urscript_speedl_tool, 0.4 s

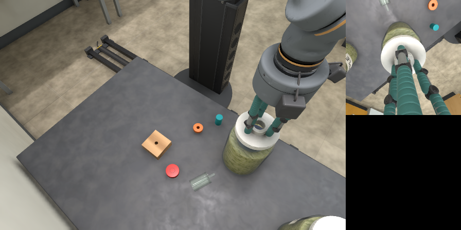R 173 453 244, 0 100 -1, -77 0 64, 39. Camera 675, -5 85 52, 100 6 0

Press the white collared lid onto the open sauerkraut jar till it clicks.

speedl(in_tool([0.001, 0.000, 0.023, -0.02, -0.01, 0.00]), a=5)
rq_move(200)
